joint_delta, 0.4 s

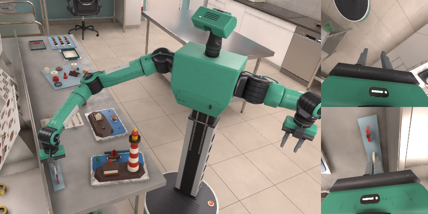R joints 56 51 -68 63 -106 76 -45, 655 -505 44, 0 1 -100, 82 -57 0, 5. L joints 106 100 -78 135 -71 111 -143, 306 450 411, 0 -2 -100, 1 100 -2, 40. Torso joints 809. Base. Camera 1270 295 1085, -76 -33 -56, -46 88 10

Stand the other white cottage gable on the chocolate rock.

R511511503520503518508495 L500501500500500500500500 B500500500
